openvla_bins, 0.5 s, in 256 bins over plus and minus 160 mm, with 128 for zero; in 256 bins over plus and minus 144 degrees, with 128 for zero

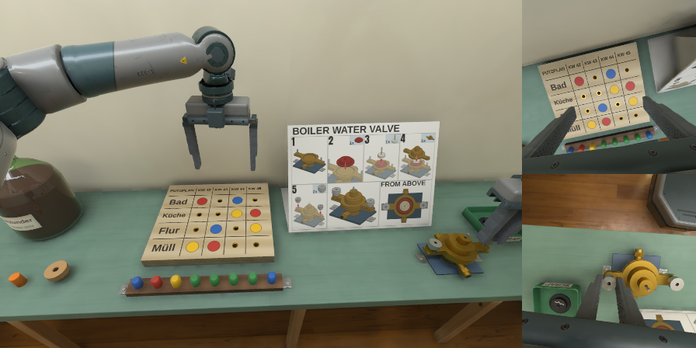R 554 152 578, 0 78 62, -100 -3 4, 26. L -90 -26 604, 0 78 62, 100 3 -3, 128. Base. Camera 565, 0 -78 -62

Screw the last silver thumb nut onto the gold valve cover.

128 133 132 128 144 141 32 128 128 128 128 128 128 255 128 128 128
